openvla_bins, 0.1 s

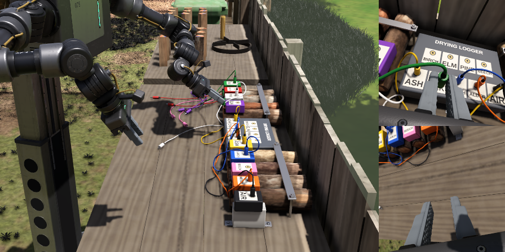R -140 28 1274, 44 65 62, 5 67 -74, 27. L 127 -106 1871, 81 54 21, -4 41 -91, 13. Base. Camera 1701, 0 -91 -42

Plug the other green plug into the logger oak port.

128 128 128 128 128 128 62 136 138 132 128 128 128 0 128 128 128
